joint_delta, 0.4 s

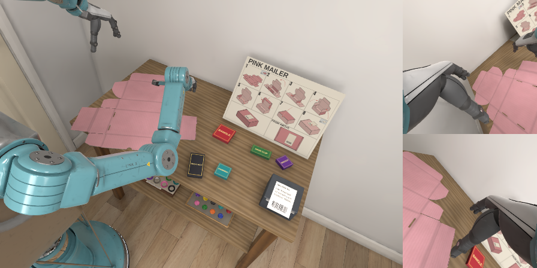R joints 56 18 -27 76 24 -76 13, 662 -214 158, 7 -3 -100, 99 13 6, 96, tips 15 -12 123, 21 106 124, 4 106 125. L joints 120 20 -91 91 77 -84 72, 545 46 379, 0 0 -100, -100 0 0, 96, tips 15 12 123, 21 -106 124, 4 -106 125. Torso joints 321. Base. Camera -13 -574 841, 60 24 -76, 46 -88 8

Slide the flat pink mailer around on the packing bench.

R450426558445444498464500i500500500 L499500500500500501500500 B500500500
